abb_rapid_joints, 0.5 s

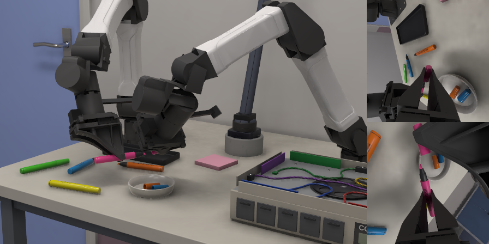R joints 13 6 117 33 69 51, 376 -129 67, 27 43 -86, 48 71 51, 14. L joints 39 33 85 46 47 18, 304 -64 75, -28 -66 -70, 36 60 -71, 13. Camera 1412 605 452, -85 -47 -24, -49 87 1
T_ROB_R: MoveAbsJ [13.4,6.4,117.5,33.1,69.0,51.5], vmax, fine, tool0;
T_ROB_R: g_MoveTo 13.7;
T_ROB_L: MoveAbsJ [39.4,32.5,84.9,46.2,46.8,17.6], vmax, fine, tool0;
T_ROB_L: g_MoveTo 13.5;

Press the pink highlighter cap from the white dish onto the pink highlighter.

T_ROB_R: MoveAbsJ [13.5,5.1,119.4,30.3,67.4,50.8], vmax, fine, tool0;
T_ROB_R: g_MoveTo 3.7;
T_ROB_L: MoveAbsJ [39.5,33.5,83.8,46.3,46.4,17.4], vmax, fine, tool0;
T_ROB_L: g_MoveTo 3.5;
